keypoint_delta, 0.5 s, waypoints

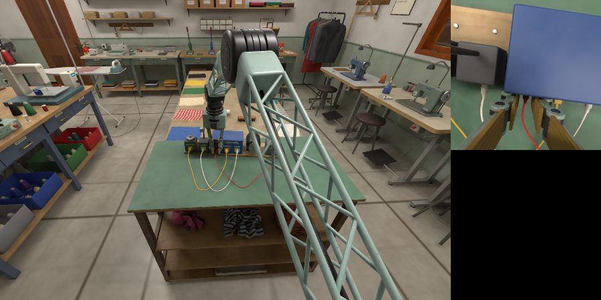R -55 668 915, 0 100 0, 100 0 -8, 24. Base. Camera 733, 0 59 80, 100 0 0

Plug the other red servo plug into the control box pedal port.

R496423449454500504546501497 B500500500
